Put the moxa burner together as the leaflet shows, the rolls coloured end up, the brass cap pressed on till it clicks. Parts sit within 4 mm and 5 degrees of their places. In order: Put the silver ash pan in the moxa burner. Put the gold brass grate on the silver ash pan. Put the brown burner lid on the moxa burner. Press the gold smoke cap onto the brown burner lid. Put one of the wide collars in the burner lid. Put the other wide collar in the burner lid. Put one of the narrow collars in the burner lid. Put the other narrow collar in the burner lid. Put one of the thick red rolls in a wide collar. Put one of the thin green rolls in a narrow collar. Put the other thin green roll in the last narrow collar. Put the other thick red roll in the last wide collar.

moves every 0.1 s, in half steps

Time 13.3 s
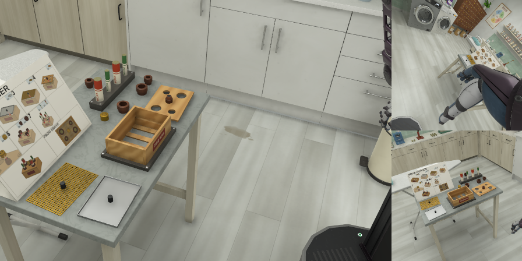C539 R642657457500600500401500483080t513490603i518589604m503590605r489590602l476588586e641593522

hold
Rm500499500
Ri498500500m500484499r500491501l500498501
Ri496500500m500463488r500464495l502480506
Ri496500500m501452468r502446473l505455497
Ri497500500m502463463r502455456l506448474
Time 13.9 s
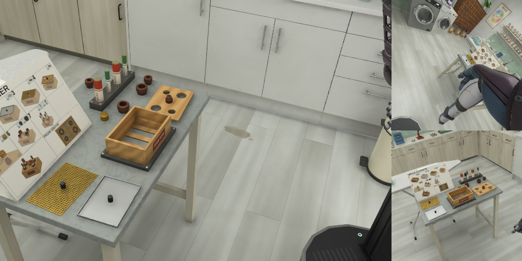C539 R642657457500600500401500483065t513490603i514589604m504545585r490544589l479555590e641593522

Rm502483472l504466460
Rr501496480l502488467
Rm500499494l500499487
Rm500500496r500500498l501500498
Rr500501496l500501498 B502500499
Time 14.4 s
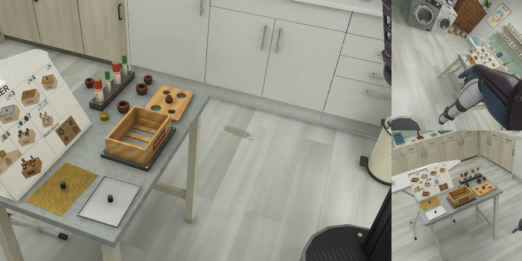C539 R642657457500600500401500483060t513489603i513589604m505536563r492533559l482532553e641593521

Rr500500498l501500499 B508502495
Rr500500498l500500499 B516504490
Rr500500499l500500499 B525505484
R493502496 B534506479
B541508475
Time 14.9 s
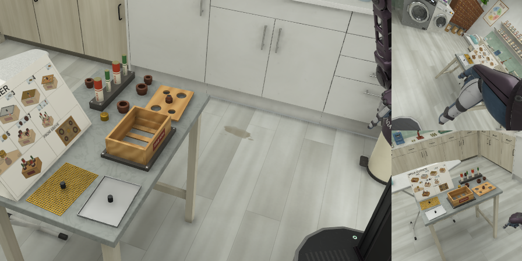C539 R629657456500600500401500488060t513489603i513589604m505537563r492533556l482533550e632593520

B547510471
B554510467
B559511463
B564512460
B567512458
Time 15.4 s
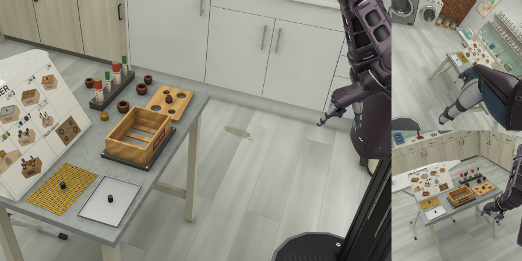C539 R595657455500600500400500501060t513489603i513589604m505537563r492533556l482533550e608593519

B571512456
B571513456
B572513456
B572513456
B570512456
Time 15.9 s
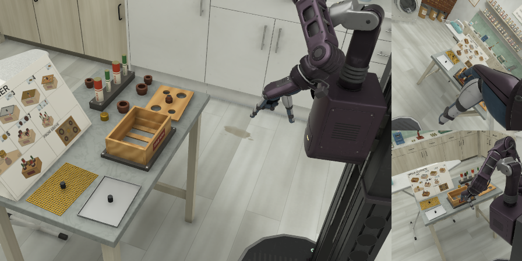C539 R553657460500600500401500517060t513489603i513589604m505537563r492533556l482533550e576593521

B568512457
B565512459
B561511462
B556510466
B549509470
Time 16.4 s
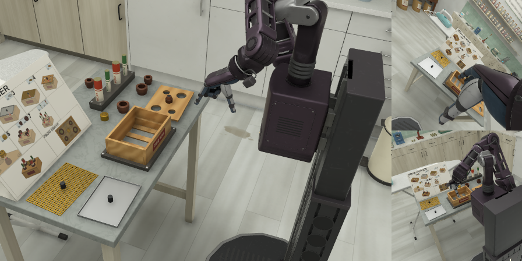C539 R520657470500600500404500530060t513489603i513589604m505537563r492533556l482533550e549593528

B541509474
B534507479
B527505483
B518504489
B510502494
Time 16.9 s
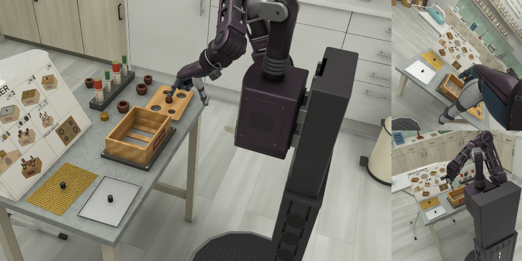C539 R503657477500600500407500537060t513489603i513589604m505537563r492533556l482533550e536593533

hold
hold
hold
hold
hold
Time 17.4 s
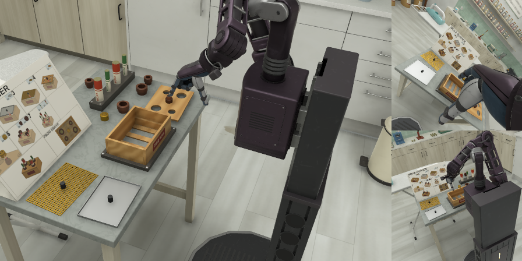C539 R503657477500600500407500537060t513489603i513589604m505537563r492533556l482533550e535593533

hold
R500510500e500510500
R501526499e500526500
R499544499e499542499
R499554499e497548497
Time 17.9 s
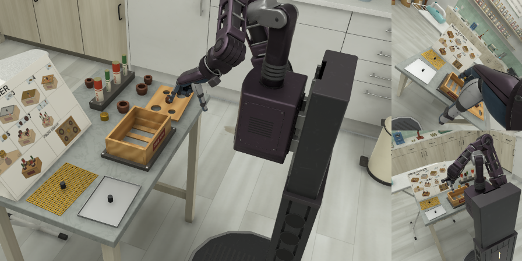C539 R502663477500600500407500537060t513489603i513589604m505537563r492533556l482533550e535597533

R499556499e497548497
R500550500e499546499
R500544500e500544500
R500536500e503542503
R500522497e506534503
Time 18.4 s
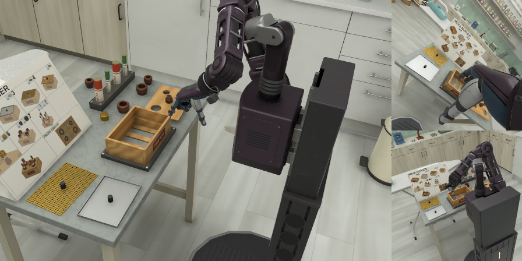C539 R502675477500600500407500537060t513489603i513589604m505537563r492533556l482533550e535609533

R500508497
hold
hold
hold
hold
R473506495494500503500t500506501i500494501e506498497
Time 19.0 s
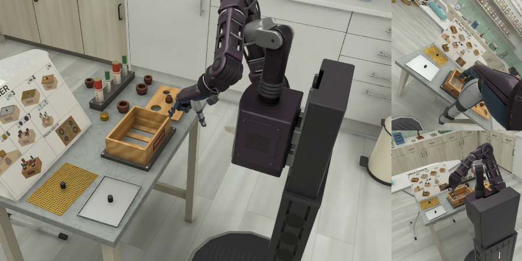C539 R502675477500600500407500537060t513489603i513589604m505537563r492533556l482533550e535611533

R445510492489498505500t500512501i500489501e506496494
R418516487481498507500t500513501i500485501e487506498
R406520485477498508500t500513500i500487500
R397526485474498511500t500512500i500487500
R397532485474498511500t500503500i500497500e423550521
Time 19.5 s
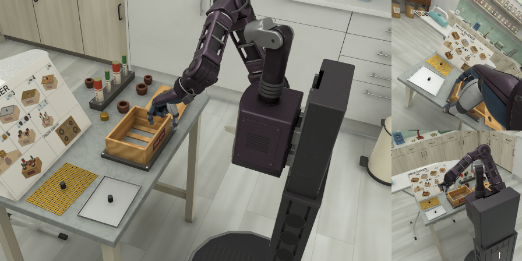C539 R483679474495599484407501536034t513507604i513570605m505537563r492533556l482533550e530614533

R406548485477498511500t500508500i500493500m500500499r500501499l500500499e405574527
R414564485480498508500t500504500i500497500m500500499r500501500l501500500e397594531
R427580487483498508500t500503500m499500500l501500500e400610529
R437588489484498507500i500499500m500500501l500500501e410620527
R448596489486500508500t500504499i500494499m500500499r500500499l500500499e424620522
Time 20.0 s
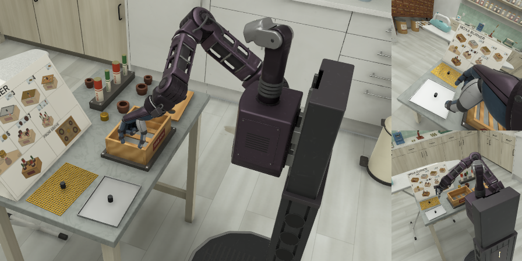C539 R463695470489594469406501534026t513512605i513565605m505537562r492534555l483533550e506637540

R455600490487500507500t500502500i499500500m501500500r500499500l499500500e439622517
R463604491489500505500t500504500i500496500e449632516
R466604493490500504500t500499500i500503500m500500501r500500501l500500501e460634513
R469602494493500504500t500499500i500502500e471640511
R472598494493498504500e484630510
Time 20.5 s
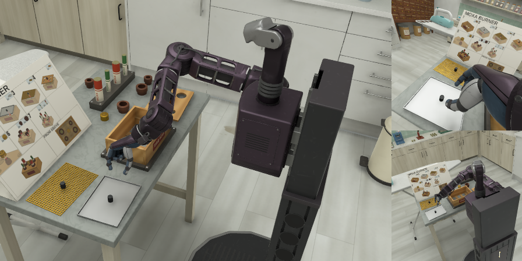C539 R452720469486591460406500533023t513514604i513563605m505537562r492534556l482533550e494669544

R476584495
R482564495494500503500e501582504
R490536496e501556499
hold
hold
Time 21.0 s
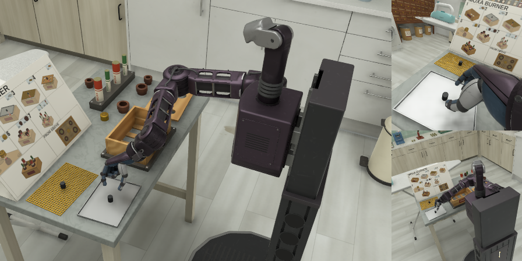C539 R448733468485589457406500533024t513514604i513565605m505537563r492534556l482533550e494686544

hold
hold
E502501
E518508
E545520
E571530
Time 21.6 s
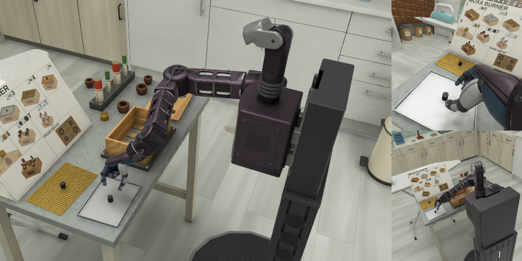C539 R448733468485589457406500533024t513514604i513565605m505537563r492534556l482533550e494686544

E579534
E563527
hold
hold
hold
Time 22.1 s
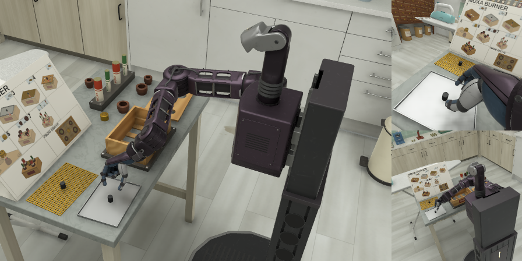C539 R448733468485589457406500533024t513514604i513565605m505537563r492534556l482533550e494686544

hold
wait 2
R501502497t500501500i500499500
R499516492t500505500i500496500
R497530484e501534487
R497536482t500505500i500496500e503552481
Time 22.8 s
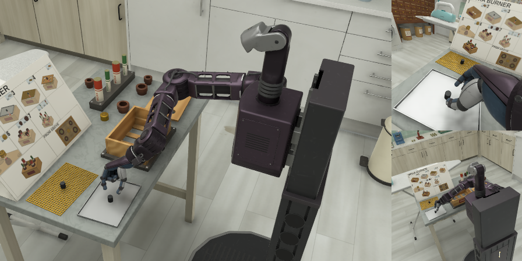C539 R448736466485589457406500533019t513517604i513562605m505537563r492534556l482533550e494689543

R496534484t500504500i500496500
R497526488t500504500i500496500
R498518490t500504500i500496500
R500510494t500504500i500496500
R501504497t500504500i500496500
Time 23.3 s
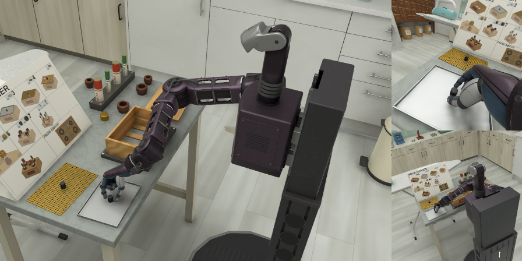C539 R447742463485589457406500533010t513523604i513556605m505537563r492534556l482533550e494696540

Rt500504500i500496500
Rt500504500i500496500
Rt499504500i500495500
Rt499504500i500497500
Rt500502499i500497499
Rt501506498i501493498m500500499r500500498l500500499
Rt501510496i502489496m500500497l501500498
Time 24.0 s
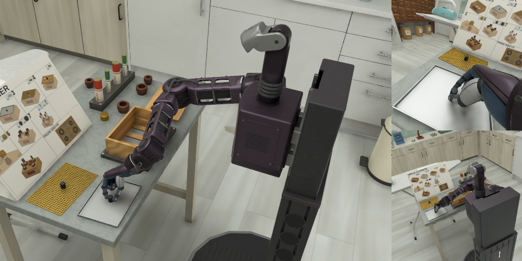C539 R447742464485589457406500533004t513528604i513552605m505537562r492534555l482533550e494696540

Rt501512496i502488496r500500497
Ri502488496m500500497l501500498
Rm500500497r500500498l501500498
Rr500500498
R502498499m500500497r500500498l500500498
hold
Rm500500497r500500498l500500498
hold
Rm500500498r500500498l500500498
hold
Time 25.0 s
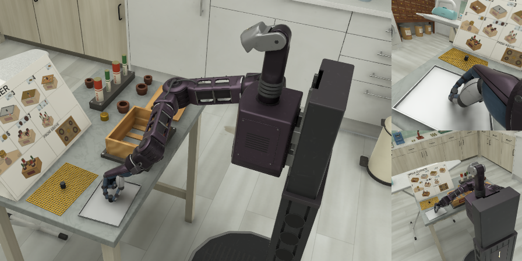C539 R447742464485589457406500533003t513528604i513551605m506537554r492534550l482533545e494696540

R502492499
R503482501t502512496m500501499r500501499l500501499
R505464511
R508448529
R511432547e504442550
